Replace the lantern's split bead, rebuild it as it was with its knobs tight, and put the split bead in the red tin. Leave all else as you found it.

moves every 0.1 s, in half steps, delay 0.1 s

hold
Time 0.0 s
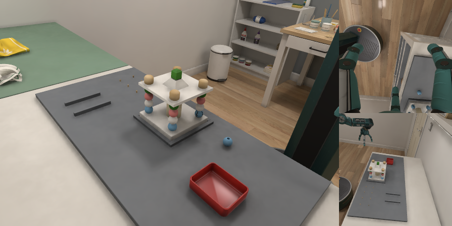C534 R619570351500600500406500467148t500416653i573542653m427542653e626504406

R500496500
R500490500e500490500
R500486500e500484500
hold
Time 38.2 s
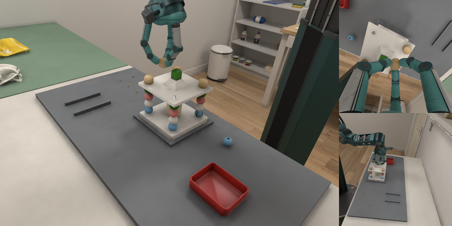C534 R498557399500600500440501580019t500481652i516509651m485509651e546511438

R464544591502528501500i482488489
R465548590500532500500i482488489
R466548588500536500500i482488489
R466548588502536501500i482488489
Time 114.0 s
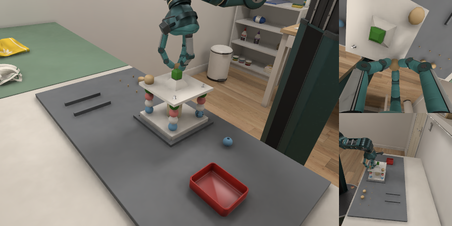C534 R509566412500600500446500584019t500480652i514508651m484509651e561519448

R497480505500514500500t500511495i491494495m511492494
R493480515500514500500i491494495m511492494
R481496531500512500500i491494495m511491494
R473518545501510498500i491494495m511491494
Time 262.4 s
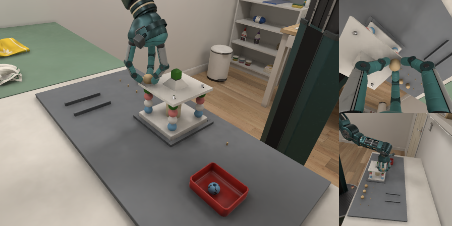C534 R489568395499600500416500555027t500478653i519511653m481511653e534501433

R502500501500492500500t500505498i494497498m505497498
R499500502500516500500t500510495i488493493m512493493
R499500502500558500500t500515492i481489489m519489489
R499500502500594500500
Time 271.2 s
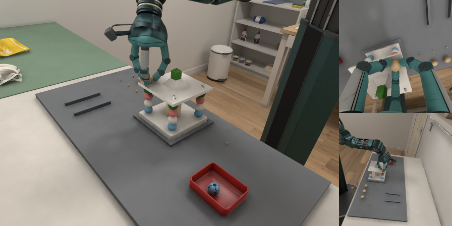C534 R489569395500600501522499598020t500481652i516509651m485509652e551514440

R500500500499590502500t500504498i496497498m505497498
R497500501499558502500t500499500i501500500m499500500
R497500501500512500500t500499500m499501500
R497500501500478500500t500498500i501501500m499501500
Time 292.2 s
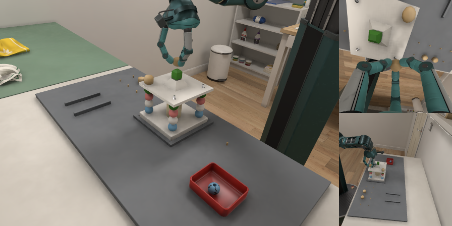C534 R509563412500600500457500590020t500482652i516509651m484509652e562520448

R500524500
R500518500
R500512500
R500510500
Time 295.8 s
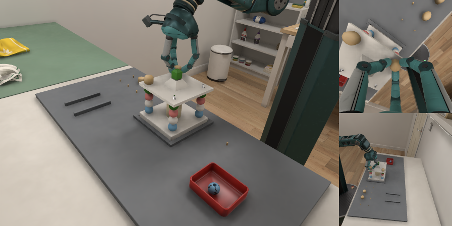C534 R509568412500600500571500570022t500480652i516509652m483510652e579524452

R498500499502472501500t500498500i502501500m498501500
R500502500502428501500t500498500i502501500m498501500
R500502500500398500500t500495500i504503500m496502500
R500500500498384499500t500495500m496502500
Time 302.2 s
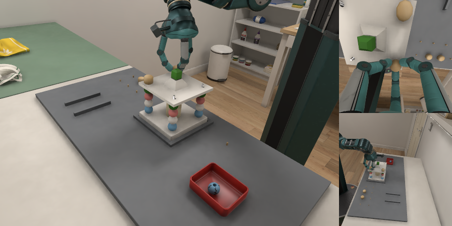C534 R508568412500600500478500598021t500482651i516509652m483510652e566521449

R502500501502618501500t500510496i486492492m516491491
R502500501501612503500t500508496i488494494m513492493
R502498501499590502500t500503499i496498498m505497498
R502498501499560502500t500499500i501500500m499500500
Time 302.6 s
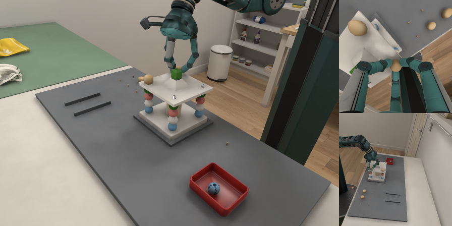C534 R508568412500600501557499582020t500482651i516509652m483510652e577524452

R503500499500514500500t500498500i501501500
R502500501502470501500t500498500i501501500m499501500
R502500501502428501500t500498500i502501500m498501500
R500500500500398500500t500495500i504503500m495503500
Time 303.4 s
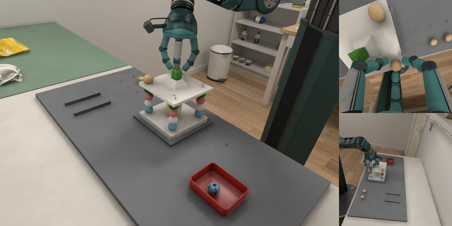C534 R509568412499600501499499600033t500475652i521512652m478512653e570522450

R499498497499422497500t500505500i495497500m504498500
R498498499500460500500t500502499i497498498m503498498
R500500500500492500500t500506497i491495495m509495495
R502500501500518500500t500510495i485491491m516491491
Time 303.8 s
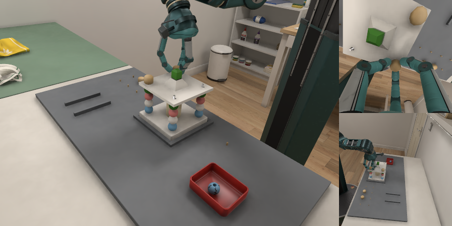C534 R508568412500600500445500583024t500480652i517510653m482511653e561519448

R502500501500558500500t500509496i488493494m514492493
R500500500502594501500
R500500500500614500500
R500500500500618500500t500509496i488493494m514492493
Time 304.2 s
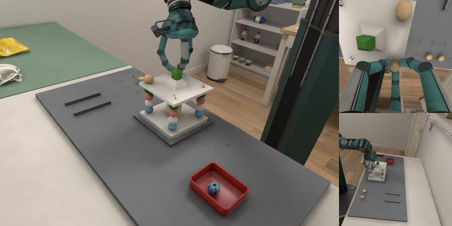C534 R508568412500600501478499597021t500481651i515509651m483510652e566521449

R501500498500618500500t500510495i486492492m516491491
R501500498499612502500t500508496i489493494m513492493
R501498498499590502500t500503499i496498498m504497498
R499498497499558502500t500499500i501500500m499500500
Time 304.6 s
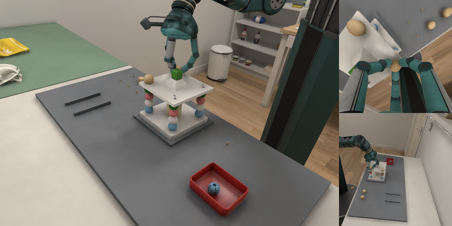C534 R508568413501600501557499582020t500482651i515509651m483510652e578524452

R499498497499512502500t500498500i501501500m499501500
R499500497500470500500t500498500i501501500m499501500
R500502500501428498500t500497500i501501499m498501499
R500502500501400498500t500495501i504503500m496502500
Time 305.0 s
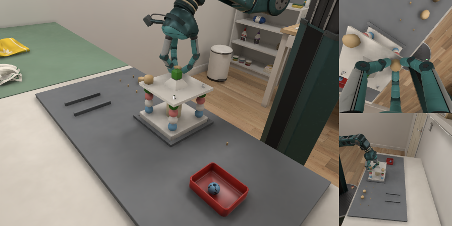C534 R508568412500600500569500573025t500480651i518510652m481511652e579524452

R500500500500386500500i505503500
R498498499500382500500t500501501i499499501m502499501
R497500501500382500500t500504500m504498500
R498500499498388499500t500505500
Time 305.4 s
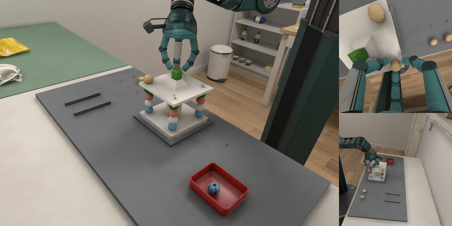C534 R509568412500600501499499600033t500476652i521512652m478512653e570522450

R500500500498422499500t500505500i496497500m505497500
R500498500501460498500t500502499i497498498m504498498
R500500500501492498500t500506497i491495495m511494495
R500500500500510500500t500509495i488493493m514492492
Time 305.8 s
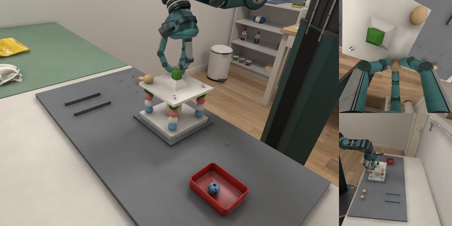C534 R508568412500600500445500584024t500480653i517510652m482511653e561520448

hold
Ri490494495
Rm512493494
hold
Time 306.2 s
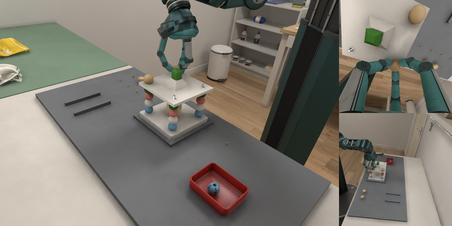C534 R508568412500600500449500586021t500481651i515509651m483510652e562520448

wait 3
R501498498
hold
hold
Ri491494496m512492494
hold
R501500498500526500500i491494496m512492494
R501500498500570500500i491494495m512491493
R500500500500604500500i492494495m512491493
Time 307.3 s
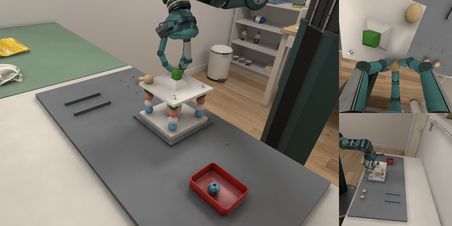C534 R508568412500600500460500592021t500481651i515509651m483510652e563520448

R502500501500616500500t500510495i490493494m514490492
R503500499500618500500t500512494i488492493m515489491
R501500498500618500500t500513494i487491493m517488490
R501500498499602502500t500507497i493495496m509494495
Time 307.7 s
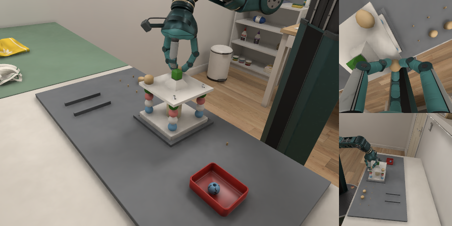C534 R509568412501600501540499592020t500481651i515509651m483510652e574523451

R501498498499576502500t500499500i500500501m500500501
Ri501500500m499500500
R499500497500492500500t500498500i501501500m499501500
R501502498502448501500t500498500i501501499m499501499
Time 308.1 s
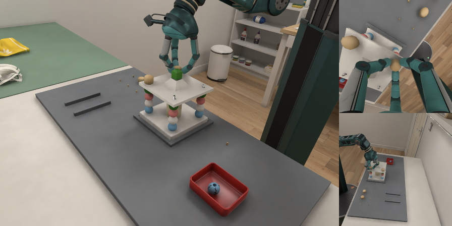C534 R509568412500600500574500567024t500480651i517510652m481511653e580524452

R500502500502412501500t500497500i501501499m498501499
R499502502500390500500t500497500i502501499m497502500
R497500501498382499500i502501499
R497500501500382500500t500503501i499499501m503498501
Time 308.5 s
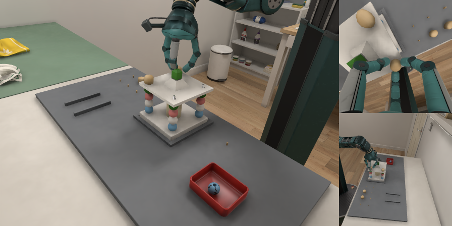C534 R509568412500600500520500598030t500476652i519511651m479512652e575523451

R498500499500382500500t500503501i499499502m503498501
R500498500501404498500t500503500m504498500
R500498500501440498500t500504500i497498500m504498499
Rt500503499i496498498m504497498
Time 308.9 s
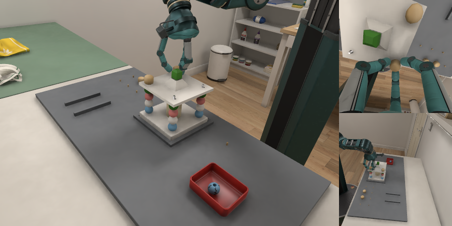C534 R509568412500600500449500586026t500479652i518511653m482511653e563520448

R500500500500504500500t500508497i490494495m511494495
R500500500500538500500t500510495i488493493m515492492
R499500502500578500500m514492493
R497500501500606500500
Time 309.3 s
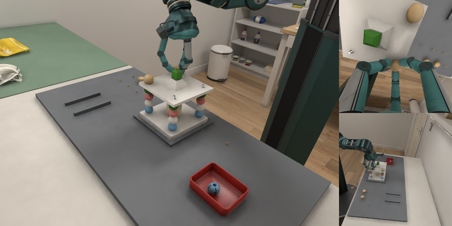C534 R509568412500600500459500591021t500481652i516509651m483510652e562520448

R500498500500616500500i488493494
R500498500499618502500t500511495i486492493m515491492
R500500500499618502500t500513494i484491491m517490490
R500500500499602502500t500506497i492495496m509495496
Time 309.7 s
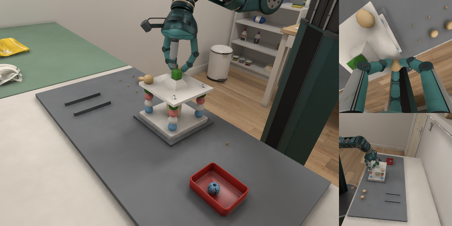C534 R509568412501600500540499592021t500481652i516509651m484509652e574523451

R500498500499576502500t500499500i501500500m500500501
Rm499501500
R500500500500492500500t500498500i501501500m499501500
R500502500500448500500t500498500i502501500m498501499
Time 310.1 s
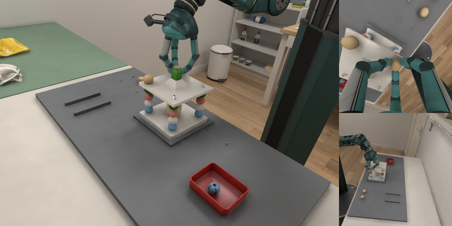C534 R508568412500600500575500567024t500480652i518510652m482510653e580524452

R500502500501410498500t500497500i502501500m498501500
R500500500500390500500t500496500i504503500m495503500
R498498499500384500500t500496500
R498500499500382500500t500504500i497498500m504498500
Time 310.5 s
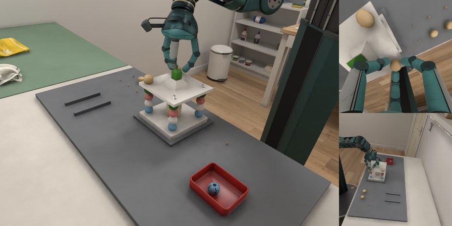C534 R509568412500600500520500598032t500476652i521512652m479512652e574523451

R498500499500382500500t500504500i497498500m504498500
R500500500498404499500m504498500
R500498500498440499500t500504501i497498501m504498500
R500498500501478498500i497498501
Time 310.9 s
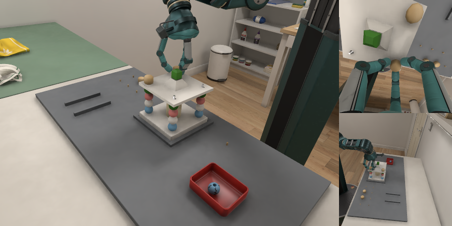C534 R509568412500600499449500586026t500479652i519511652m482511652e563520448

R500498500501504498500t500501500i499499500m501500500
R500500500500536500500t500504497i494497496m507496496
R499502502502578501500t500508495i490494493m512493493
R500502500502606501500t500509495i488493493m514492492
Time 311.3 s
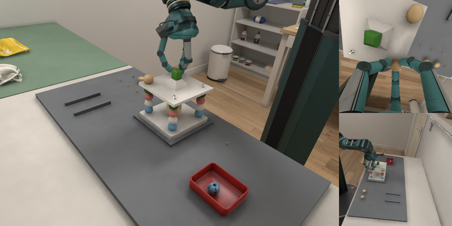C534 R509568412500600500459500591022t500481652i517510652m483510652e562520448

R502500501500616500500t500509496i488493494m514492493
R502498501499618502500t500510495i486492493m516491491
R502500501499618502500t500512495i484491492m518490490
R501500498499602502500t500506498i492495497m509495496
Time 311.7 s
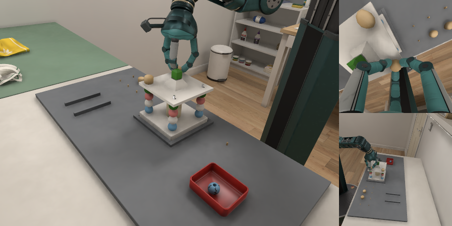C534 R509568412501600501540499592020t500482651i516509651m484509652e574523451

R501498498499576502500t500499500i501500500m500500501
Rm499501500
R501500498500492500500t500498499i501501499m499501499
R500502500502448501500t500498499i501501499m498501499
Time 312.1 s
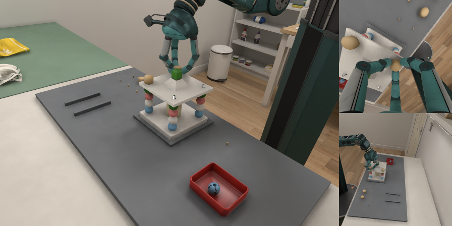C534 R509568412500600500574500567024t500481651i518510652m482510653e580524452

R500502500502412501500t500497500i502501500m498501500
R500500500500390500500t500495501i504502500m495503500
R497498501498382499500i504502501
R497500501500382500500t500502501i498499501m503498500
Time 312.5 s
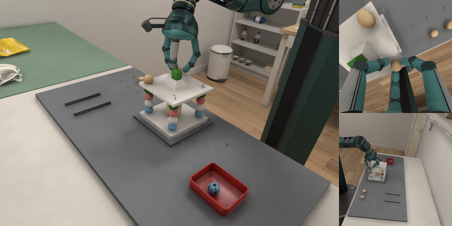C534 R509568412500600500520500598031t500476651i521512652m479512652e575523451

R497500501500382500500t500503501i497498501m503498501
R498498499501404498500t500504500i496498500
R500498500501442498500t500504500i495497500m504498500
Rt500501500i498499499m503498499
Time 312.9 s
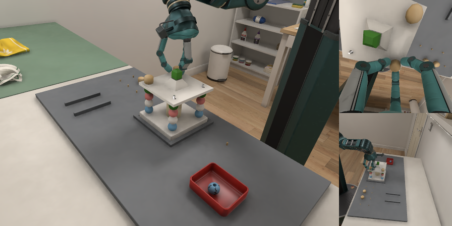C534 R508568412500600500449500586026t500479652i518511653m481511653e562520448

R500500500500502500500t500505498i492496496m509495496
R500500500500510500500t500509496i487493493m514492493
R500500500500508500500t500509496
hold
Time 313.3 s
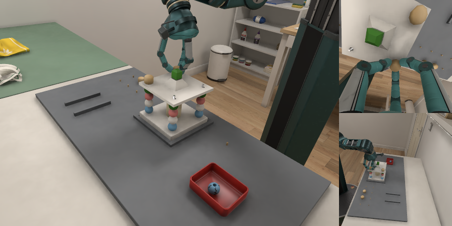C534 R509568412500600500448500585021t500482652i516509652m483510652e561520448

Rt500509496i488493494m513493493
hold
R500500500500526500500i487493493m514492492
R500500500500570500500t500510495
R500500500500604500500
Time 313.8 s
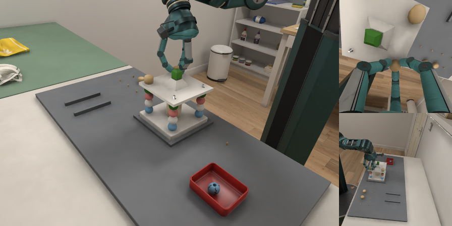C534 R509568412500600500454500589021t500482652i516509651m483510652e562520448

R501500498499616502500t500511495i486492492m516491491
R501500498499616502500t500512494i484491491m517490490
R501500498499618502500
R501500498500602500500t500506497i492495496m509495495
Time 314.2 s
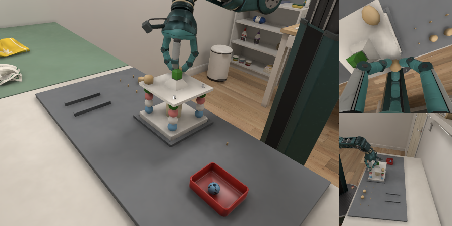C534 R509568412500600501529499596020t500482651i516509651m483510652e574523451

R501500498499576502500t500500501i500500501m500500501
R499500497t500499500i501500500m499501500
R501500498500492500500t500498500i501501500m499501500
R501500498501448498500t500498499i501501499m499501499
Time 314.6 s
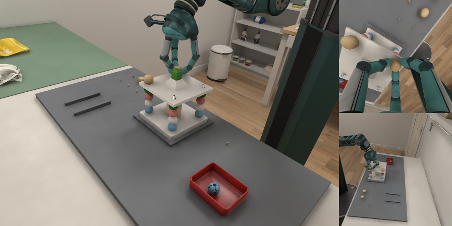C534 R509568412500600500575500566023t500481652i517510652m482510653e580524452

R500502500501412498500t500497500i501501500m498501500
R497502501500390500500t500495500i504502499m496502500
R497500501500382500500t500495501i504502500m496502500
R498498499500382500500t500503501i497498501m504498501
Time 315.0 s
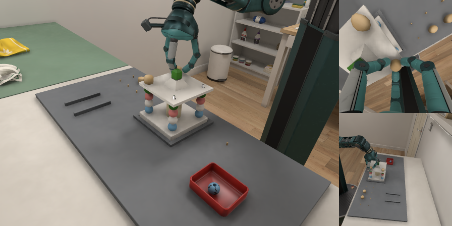C534 R509569412500600501530499595029t500477652i519511652m480512652e574523451

R498498499500384500500t500503501i498499501m504498501
R500500500498404499500t500505500i496498500m504498500
R500500500498440499500t500503500m502499499
Rt500504498i494497498m507496497
